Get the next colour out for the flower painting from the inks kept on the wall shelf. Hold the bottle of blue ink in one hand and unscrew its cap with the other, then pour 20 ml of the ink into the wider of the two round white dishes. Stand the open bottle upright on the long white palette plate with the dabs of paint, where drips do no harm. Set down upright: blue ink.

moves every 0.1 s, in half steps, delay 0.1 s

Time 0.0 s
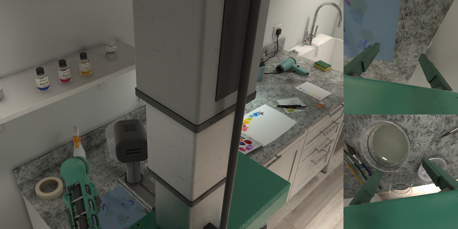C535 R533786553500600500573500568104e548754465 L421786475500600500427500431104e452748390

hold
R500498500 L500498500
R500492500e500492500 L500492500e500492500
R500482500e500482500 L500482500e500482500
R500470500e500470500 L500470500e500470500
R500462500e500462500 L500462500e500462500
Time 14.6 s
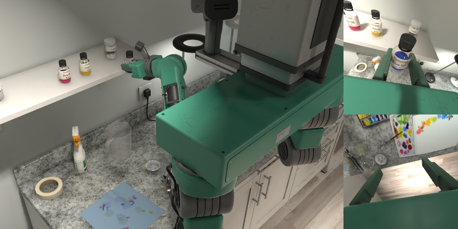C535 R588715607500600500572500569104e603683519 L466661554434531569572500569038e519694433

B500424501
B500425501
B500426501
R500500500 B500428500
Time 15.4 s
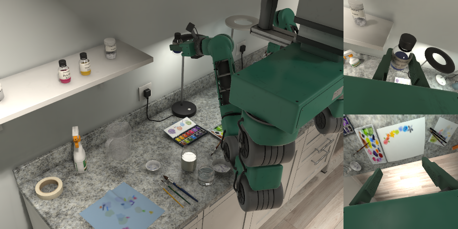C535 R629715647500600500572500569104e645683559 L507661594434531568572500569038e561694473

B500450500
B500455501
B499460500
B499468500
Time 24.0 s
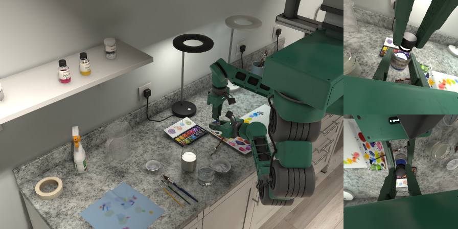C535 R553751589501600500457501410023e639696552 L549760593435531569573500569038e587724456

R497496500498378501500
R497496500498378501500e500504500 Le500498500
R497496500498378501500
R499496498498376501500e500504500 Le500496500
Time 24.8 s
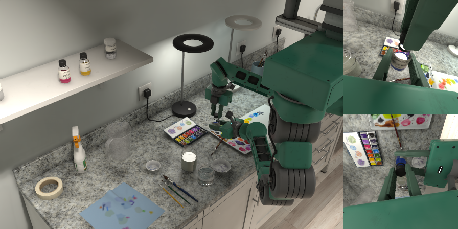C535 R553750589500600500591500459023e639696552 L549760593435531569573500569038e587724456

R499496498500442500500
R500498500500464500500
hold
R499500498
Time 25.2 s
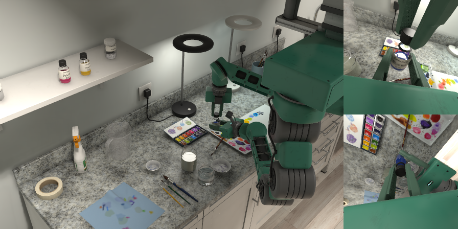C535 R553749589500600501600500494023e639695551 L549760593435531569573500569038e587724456

hold
hold
R499496498498500501500
R499490498
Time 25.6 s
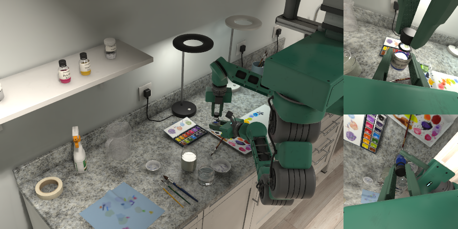C535 R553749589500600501600500495023e639695552 L549760593435531569573500569038e587724456

R497484500498502501500
R496480501498506501500
R493484504500512500500
R490488506500518500500
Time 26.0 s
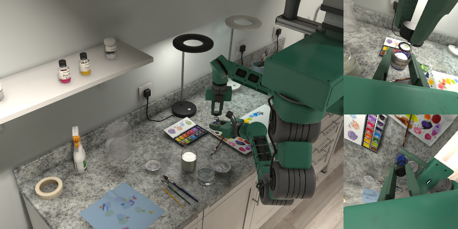C535 R553746589499600500600501493023e639694552 L549760593435531569573500568038e587724456

R484502506500526500500
R479512510500532500500
R476524509500538500500 L502502496499500498500
R472526510500540500500 L504506489496500498500
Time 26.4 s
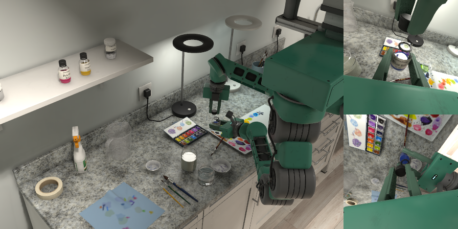C535 R549747590500600500597500475023e635694553 L549760593435531569573500568038e587724456

R472530510500540500500 L508514478493500495500
R472530510500540500500 L513520468491500492500
R475530511500540500500 L518526459488500489500
R475530511500542500500 L523532449486500486500
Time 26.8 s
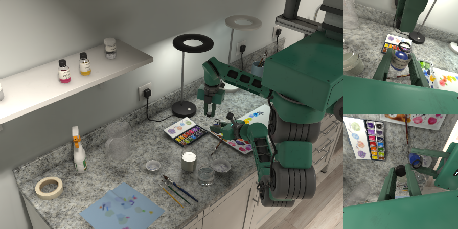C535 R544752592500600499587499450023e630696556 L551762589436537568573500568038e587723452

R474534509501542502500 L523534444483500483500
R476540509501540502500 L524536438481500484500
R482550507501540502500 L524536438481500484500
R487560506498540501500 L525538437480500483500
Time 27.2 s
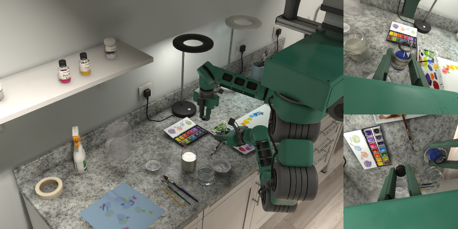C535 R540759594500600500570500429023e626698557 L555769578441550563573500568038e586721444

R491572502498542501500 L525536440482500481500
R496582501500542500500 L527536438482500481500
R497586500501540502500 L527536438483500483500
R500590500500540500500 L527534438480500483500
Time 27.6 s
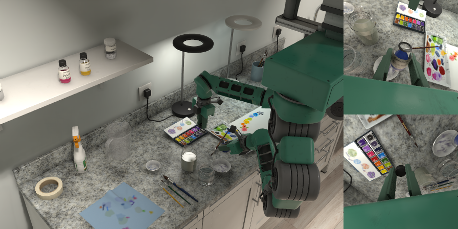C535 R538773595500600499548499412023e625703558 L560776566448564556573500568038e586718437

R498586501501540502500 L525534440480500483500
R500582500500538500500 L524530441481500484500
R499572498501534502500 L520528446486500486500
R499560498500528500500 L516522457487500488500
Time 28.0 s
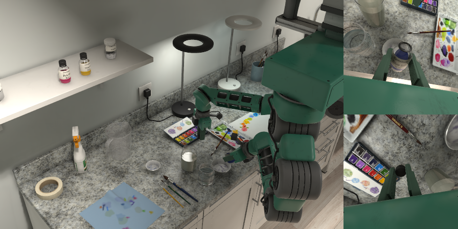C535 R538790595500600499525499403023e623707559 L565782555455576548573500568038e585715432

R500542500501520502500 L512516471489500491500
R498526501500512500500 L507508484
R500512500 L504506489497500497500
R500504500500502500500
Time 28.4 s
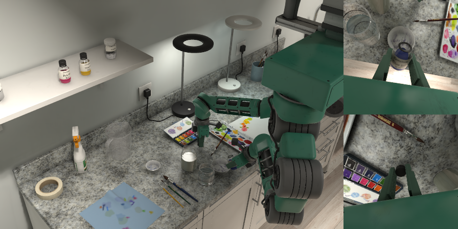C535 R538797594500600500512500401023e621708559 L567785549459580543573500568038e585714430

L500500500
hold
hold
hold
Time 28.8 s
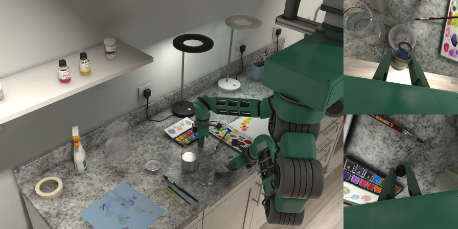C535 R538798595500600500512500401023e622708559 L568785549460581543573500568038e585714430

hold
R500506500
R500510500
R500514500
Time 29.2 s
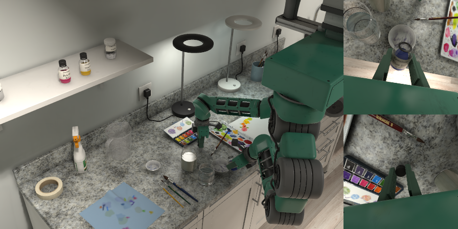C535 R538798595500600500512500401023e622708559 L567785549460581543573500568038e585714430

R498512501
R498512501
R498512501
R502514499
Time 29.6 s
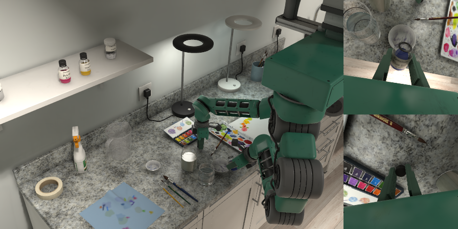C535 R538800595500600500512500401023e621708559 L567785549460581543573500568038e585714430

R500514500
R500512500
R500512500
R502500499
